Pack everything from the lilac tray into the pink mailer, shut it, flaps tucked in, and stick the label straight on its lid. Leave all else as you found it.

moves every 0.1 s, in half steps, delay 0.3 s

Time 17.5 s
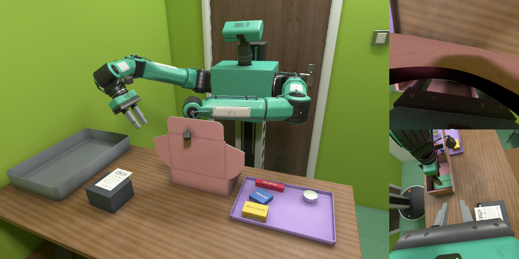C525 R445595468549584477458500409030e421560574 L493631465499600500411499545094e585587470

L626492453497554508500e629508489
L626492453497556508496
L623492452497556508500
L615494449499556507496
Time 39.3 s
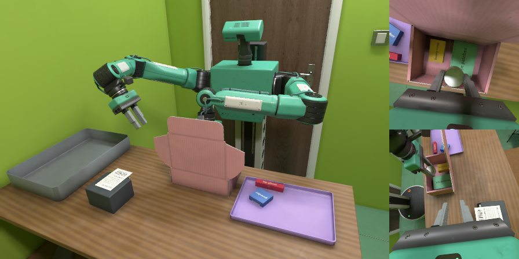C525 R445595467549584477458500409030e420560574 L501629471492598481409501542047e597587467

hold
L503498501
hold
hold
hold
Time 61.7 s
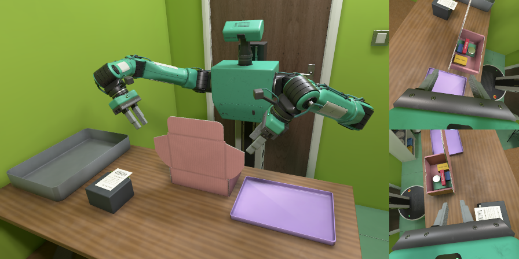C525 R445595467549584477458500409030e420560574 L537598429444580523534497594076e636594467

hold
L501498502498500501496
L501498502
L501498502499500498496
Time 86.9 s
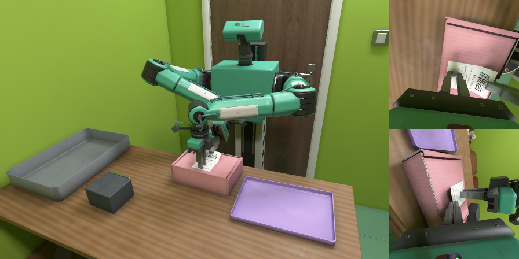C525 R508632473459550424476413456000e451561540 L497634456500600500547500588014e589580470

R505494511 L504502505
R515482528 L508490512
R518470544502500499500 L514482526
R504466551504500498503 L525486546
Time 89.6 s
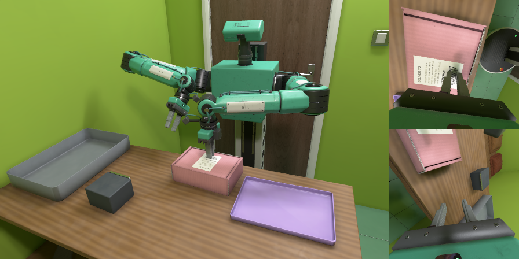C525 R464618505461574446456433440039e414558592 L506635474500600499547501588014e599579468

L556422479500500500508e547464501
L588436462e576472498
L609450450502500499508e600486498
L620460445e608496501
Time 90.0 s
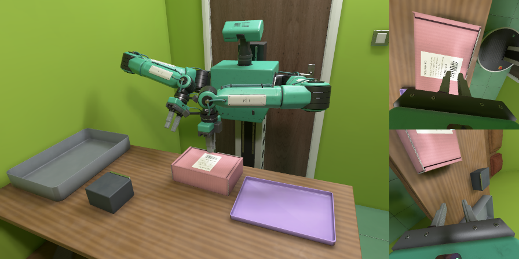C525 R464618504461574446456433440039e414558592 L508625473500600499547501588018e601575468

L618460446500500500505e602498506
L603466455e586500509
L581472465e564498510
L551482477
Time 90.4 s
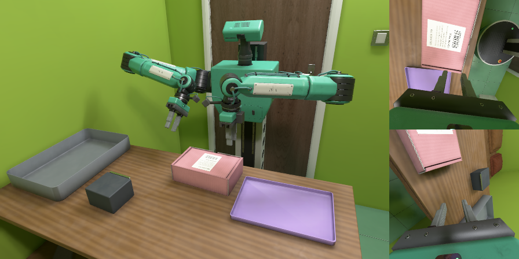C525 R464618504461574446456433440039e414558592 L529614463500600500547500588034e621570468

L529490487
hold
hold
L501498502
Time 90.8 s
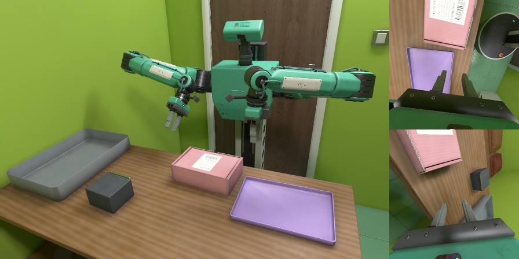C525 R465618504461574446456433440039e414558592 L547608454500600499547501588039e637570470

hold
hold
hold
hold
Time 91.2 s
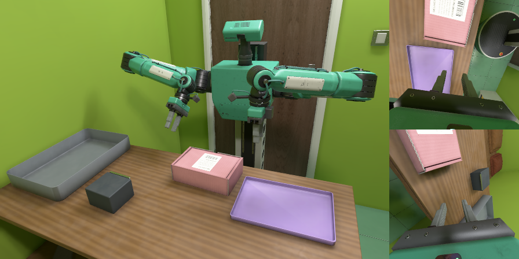C525 R464618504461574446456433440039e414558592 L548608454500600499547500588039e638570471

hold
hold
hold
hold
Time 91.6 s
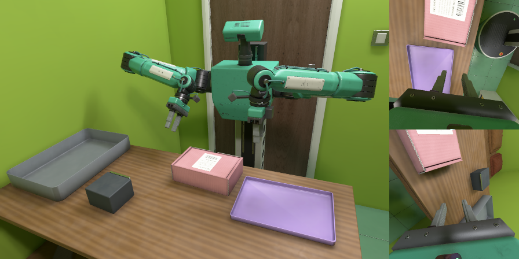C525 R464618504461574446456433440039e414558592 L548608454500600499547500588039e638570471

hold
hold
hold
hold
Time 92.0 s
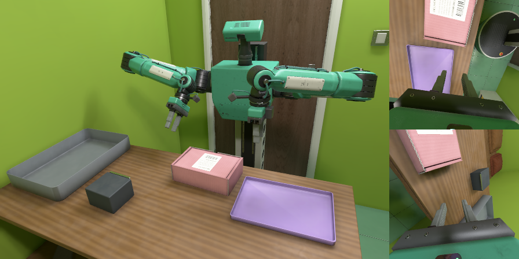C525 R464618504461574446456433440039e414558592 L548608454500600499547500588039e638570471

done
